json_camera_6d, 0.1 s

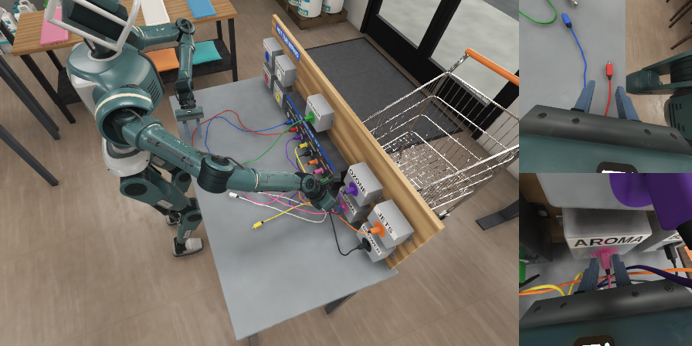R 284 123 1036, 70 45 56, 32 50 -81, 26. L -279 -156 1235, 14 96 26, -98 18 -12, 38. Base. Camera 1824, 1 -58 -82
{"right": {"position": [0.284, 0.123, 1.036], "rotation": [0.642, -0.739, -0.205, 0.318, 0.500, -0.806], "gripper": 0.026}, "left": {"position": [-0.279, -0.156, 1.235], "rotation": [0.164, 0.236, -0.958, -0.976, 0.177, -0.123], "gripper": 0.038}, "base": [0.000, 0.000, 0.000]}

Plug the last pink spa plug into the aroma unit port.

{"right": {"position": [0.279, 0.121, 1.032], "rotation": [0.638, -0.743, -0.202, 0.325, 0.497, -0.804], "gripper": 0.032}, "left": {"position": [-0.278, -0.151, 1.240], "rotation": [0.164, 0.236, -0.958, -0.976, 0.180, -0.123], "gripper": 0.038}, "base": [0.000, 0.000, 0.000]}
